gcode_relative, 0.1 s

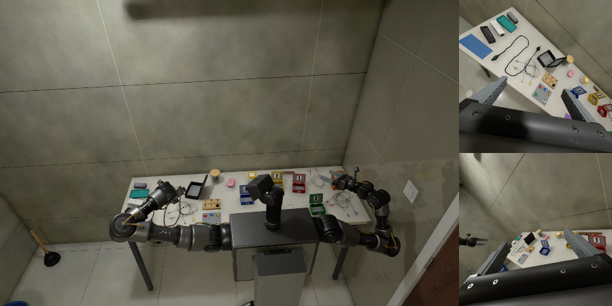R 429 -380 1230, 72 69 -7, 64 -70 -32, 110. L 409 462 1181, 68 5 -73, 34 -90 26, 110. Base. Camera -714 197 2318, 79 -3 -61, -7 -100 -4

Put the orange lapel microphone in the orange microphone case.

M100 (base) 30.6 -0.2 -0.7
